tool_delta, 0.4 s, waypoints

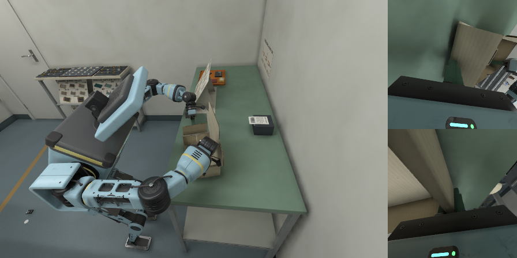R -67 772 553, -40 92 -7, 12 -2 -99, 9. L -62 759 901, 9 77 -63, 11 -64 -76, 0. Base. Camera 802, -5 64 76, 100 8 0

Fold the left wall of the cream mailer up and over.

R503499513497497501497 L500550496500500500500 B500500500
